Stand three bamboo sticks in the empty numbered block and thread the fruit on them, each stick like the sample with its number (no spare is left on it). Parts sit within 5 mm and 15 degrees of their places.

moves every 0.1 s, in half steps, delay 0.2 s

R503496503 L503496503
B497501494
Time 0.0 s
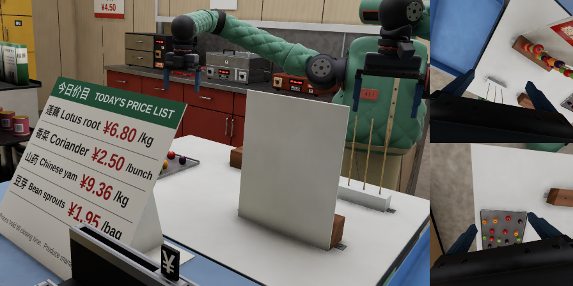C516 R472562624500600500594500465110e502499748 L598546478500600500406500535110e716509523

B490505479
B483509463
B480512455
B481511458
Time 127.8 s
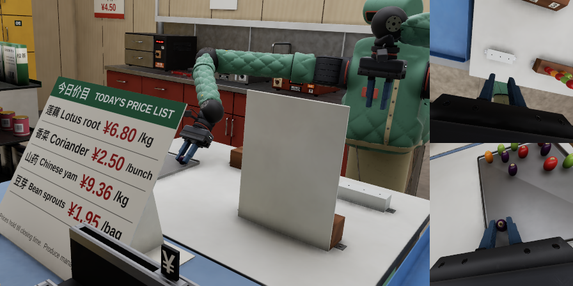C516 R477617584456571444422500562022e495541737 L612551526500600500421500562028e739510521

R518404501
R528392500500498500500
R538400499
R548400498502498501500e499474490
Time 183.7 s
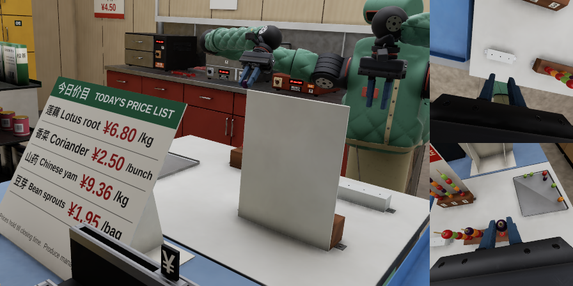C516 R531550596461571441417500555023e498521742 L612551526500600500421500562028e738510521

R517502503
R510498503
hold
hold
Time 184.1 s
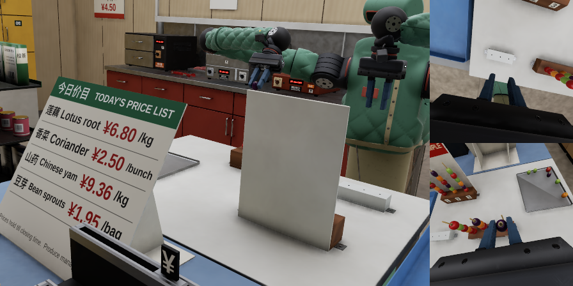C516 R536551597461570441417500555023e498520740 L612551526500600500421500562028e738510521

hold
hold
R492498486
R481498470
R479500469e498484473
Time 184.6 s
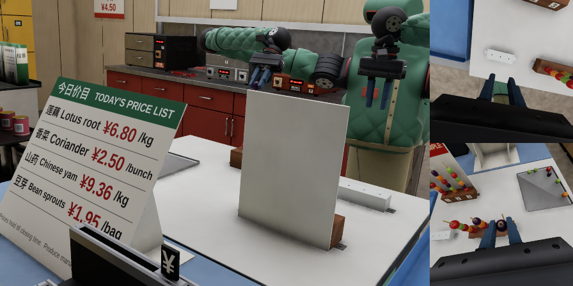C516 R536551597461570441416500555023e498520740 L612551526500600500421500562028e738510521

R483502474
R492504486
R499506495
R502510501
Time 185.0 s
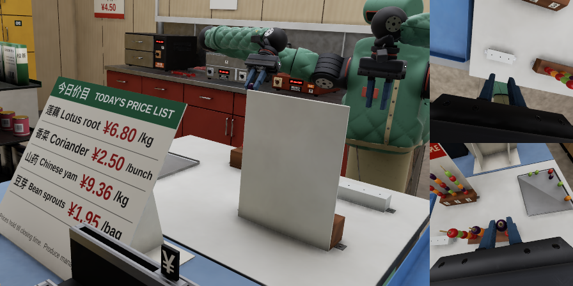C516 R531553590461571441416500555023e497518736 L612551526500600500421500562028e738510521

R503518502
R503530499
R503544499
R503564499
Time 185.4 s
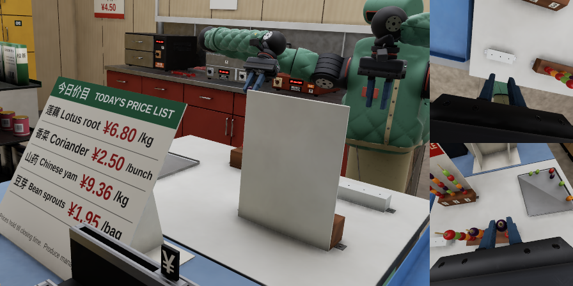C516 R531556590461570441416500555023e497520735 L612551527500600500421500562028e738510521

R503576499
R503584499e494520478
R504582500e494514478
R504580500
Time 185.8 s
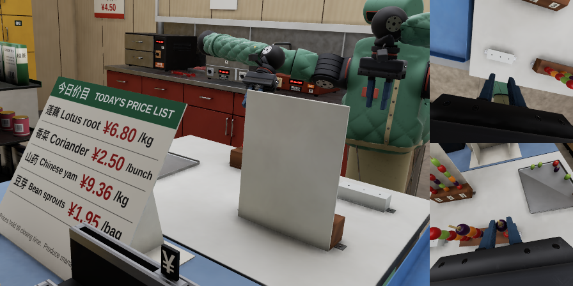C516 R531572589461571441416500555023e496524734 L612551526500600500421500562028e738510521

R504578500
R503564499
R503548499
R503528502
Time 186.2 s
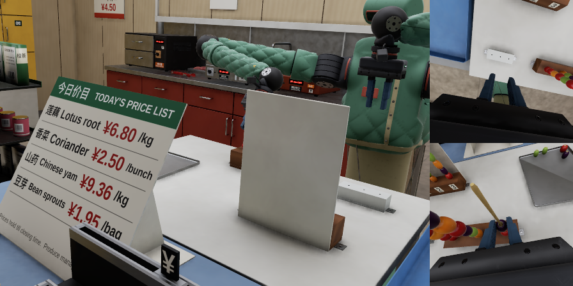C516 R531588589461570441417500555023e495528732 L612551526500600500421500562028e738510521

R503510502500500500517
R502502501
hold
hold
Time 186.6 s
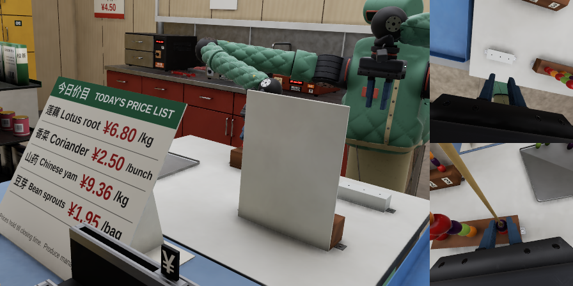C516 R531596589461571441416500555025e494530730 L612551526500600500421500562028e738510521

hold
R504496500
hold
hold
hold
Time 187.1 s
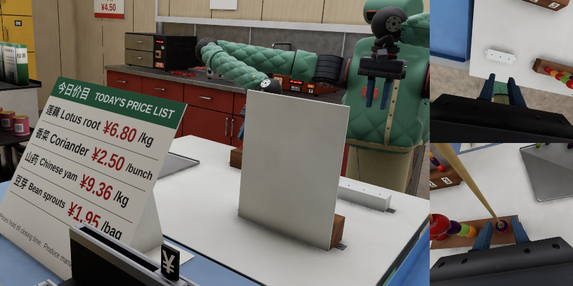C516 R531596589461571441416500555040e494530730 L612551526500600500421500562028e738510521

R513488517
R521478536e504496521
R507470555500508500500
R484468565500516500500
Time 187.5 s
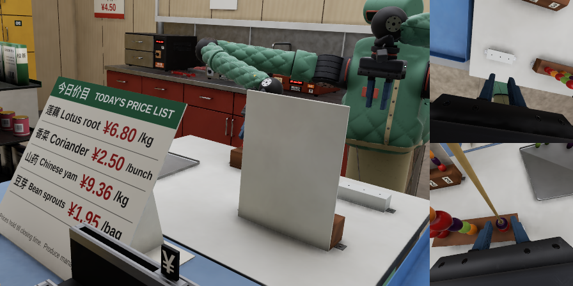C516 R533594592461571441416500555040e495530733 L612551526500600500421500562028e738510521

R459476562502526501500
R441486549502534501497
R437494532500536500500
R436498525500536500500
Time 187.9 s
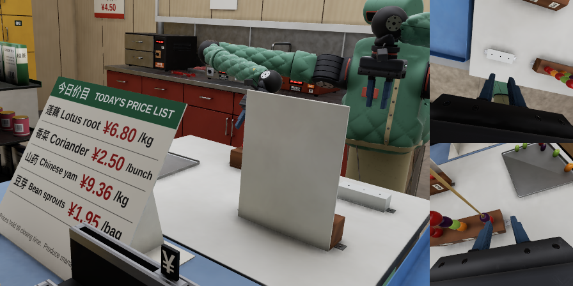C516 R525590605451571449428500569040e497534745 L612551527500600500421500562028e738510521

R440500518502536501500
R444502516501536503500e493484473
R443504510499536502500
R440506506500538500500
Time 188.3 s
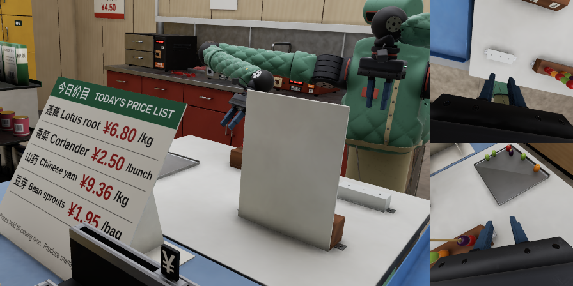C516 R512590609441571462446500584037e497535746 L612551526500600500421500562028e738511521

R435510503502538501500
R432510501502536501500
R425512502500534500500
R416514501499536502500e493488454
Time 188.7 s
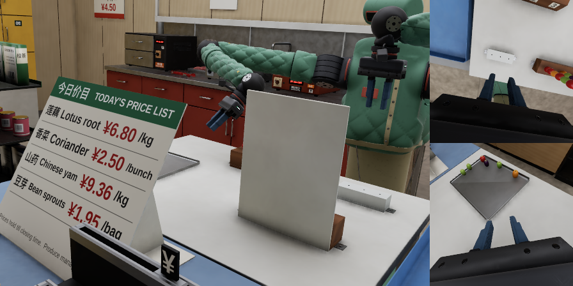C516 R498593610432571480472500596037e496533740 L612551526500600500421500562028e738511521

R407514503499536502500e494486452
R403514503500534500500
R402516504500530500500
R399514505500528500500
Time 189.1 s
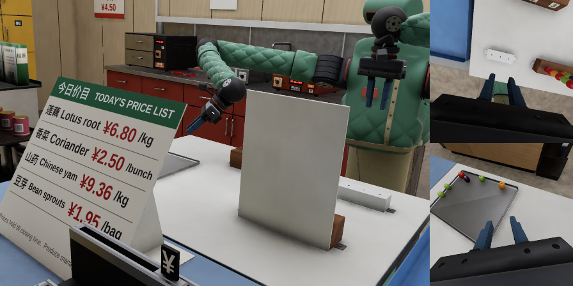C516 R478597610429571499499500600037e495531733 L612551526500600500421500562028e738510521

R400516508502524501500e494500459
R403514510501522503500e495496457
R411514512499520502500e496498460
R419514510499516502500
